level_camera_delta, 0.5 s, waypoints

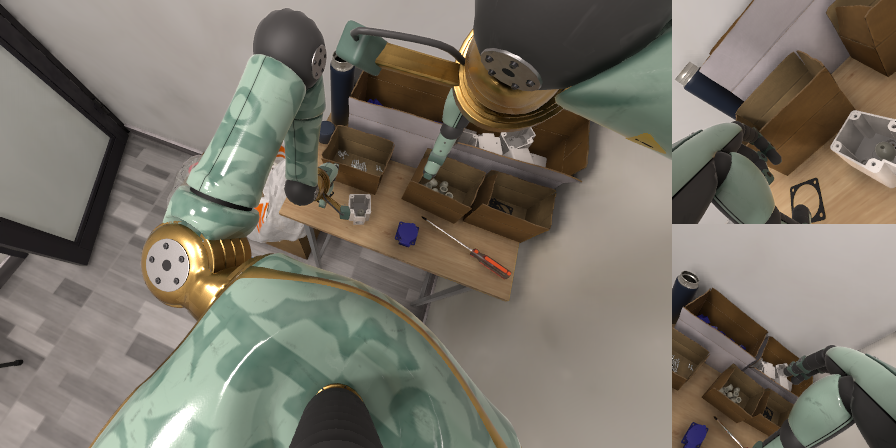R 122 233 187, 0 100 0, 58 0 81, 81, tips 13 -10 103, 18 89 104, 3 90 105. L -16 583 309, 1 100 1, -29 1 -96, 30, tips 13 -9 93, 13 -67 92, 5 -37 62. Camera 667, 0 93 36, 100 0 0

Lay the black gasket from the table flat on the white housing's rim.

R500500500500500500500 L463549517500530501478t501485497i501514499m500500500
